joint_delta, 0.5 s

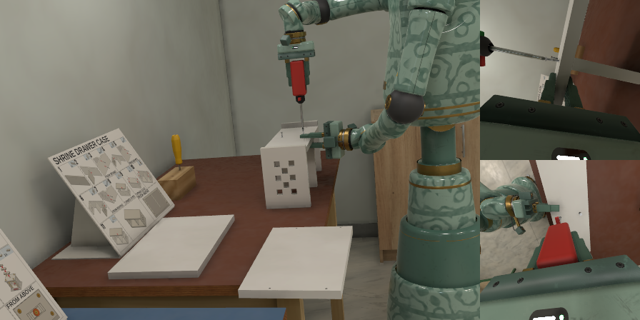R joints 86 28 -89 108 119 -109 29, 396 -85 1145, 1 0 -100, 100 -8 1, 42. L joints 18 9 -82 75 -65 -69 42, 392 -54 962, 95 -32 -1, 0 1 -100, 17. Torso joints 507. Base. Camera 301 1728 1297, 16 -96 -21, -98 -14 -11

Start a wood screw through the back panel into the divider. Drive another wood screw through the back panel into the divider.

R503500499497505498499490 L499502500501515509480483 B500500500
